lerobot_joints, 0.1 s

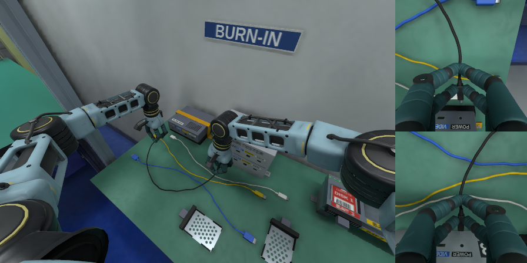R joints 97 -6 -115 68 109 -70 -10, 464 79 60, -3 0 -100, 20 98 0, 0, tips 18 -3 131, 19 5 133, -19 9 130, -19 -10 131. L joints 69 59 -74 79 80 -88 -85, 520 387 62, -3 0 -100, 23 97 -1, 0, tips 18 1 131, 19 -7 132, -19 -11 131, -19 8 130. Torso joints 721. Base. Camera 131 33 575, 67 26 -70, 37 -93 0
{"right_j1.pos": 97.3, "right_j2.pos": -6.1, "right_j3.pos": -115.1, "right_j4.pos": 67.9, "right_j5.pos": 108.8, "right_j6.pos": -69.7, "right_j7.pos": -10.0, "right_grip.pos": 0, "right_thumb_x.pos": 18.5, "right_thumb_y.pos": -3.2, "right_thumb_z.pos": 130.6, "right_index_x.pos": 18.6, "right_index_y.pos": 5.0, "right_index_z.pos": 132.6, "right_middle_x.pos": -18.6, "right_middle_y.pos": 9.4, "right_middle_z.pos": 130.0, "right_ring_x.pos": -18.6, "right_ring_y.pos": -10.3, "right_ring_z.pos": 130.6, "left_j1.pos": 69.3, "left_j2.pos": 58.8, "left_j3.pos": -73.5, "left_j4.pos": 78.8, "left_j5.pos": 80.4, "left_j6.pos": -88.3, "left_j7.pos": -84.7, "left_grip.pos": 0, "left_thumb_x.pos": 18.4, "left_thumb_y.pos": 1.2, "left_thumb_z.pos": 130.8, "left_index_x.pos": 18.6, "left_index_y.pos": -7.5, "left_index_z.pos": 131.8, "left_middle_x.pos": -18.6, "left_middle_y.pos": -11.4, "left_middle_z.pos": 130.7, "left_ring_x.pos": -18.6, "left_ring_y.pos": 8.2, "left_ring_z.pos": 130.0, "t1.pos": 720.7, "forward.pos": 0.0, "left.pos": 0.0, "turn_left.pos": 0.0}

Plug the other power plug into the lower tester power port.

{"right_j1.pos": 96.2, "right_j2.pos": -6.4, "right_j3.pos": -115.4, "right_j4.pos": 66.3, "right_j5.pos": 108.1, "right_j6.pos": -69.2, "right_j7.pos": -11.8, "right_grip.pos": 0, "right_thumb_x.pos": 18.5, "right_thumb_y.pos": 32.1, "right_thumb_z.pos": 100.2, "right_index_x.pos": 18.6, "right_index_y.pos": -45.0, "right_index_z.pos": 75.6, "right_middle_x.pos": -18.6, "right_middle_y.pos": -37.1, "right_middle_z.pos": 83.3, "right_ring_x.pos": -18.6, "right_ring_y.pos": 37.2, "right_ring_z.pos": 83.0, "left_j1.pos": 69.7, "left_j2.pos": 53.9, "left_j3.pos": -73.9, "left_j4.pos": 72.4, "left_j5.pos": 78.7, "left_j6.pos": -86.8, "left_j7.pos": -89.7, "left_grip.pos": 0, "left_thumb_x.pos": 18.5, "left_thumb_y.pos": -34.7, "left_thumb_z.pos": 98.4, "left_index_x.pos": 18.6, "left_index_y.pos": 41.2, "left_index_z.pos": 78.6, "left_middle_x.pos": -18.6, "left_middle_y.pos": 35.4, "left_middle_z.pos": 84.0, "left_ring_x.pos": -18.6, "left_ring_y.pos": -37.1, "left_ring_z.pos": 83.0, "t1.pos": 720.7, "forward.pos": 0.1, "left.pos": 0.2, "turn_left.pos": 0.0}
